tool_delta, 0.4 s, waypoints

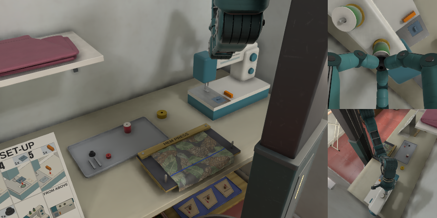R 261 450 1268, 0 100 -1, -56 -1 -83, 11, tips 0 -15 136, 11 6 136, -12 7 136. Base. Camera 771, -1 55 83, 100 2 0

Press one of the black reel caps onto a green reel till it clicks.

R500500516501500499489t500506496i490494493m511494492 B501500500
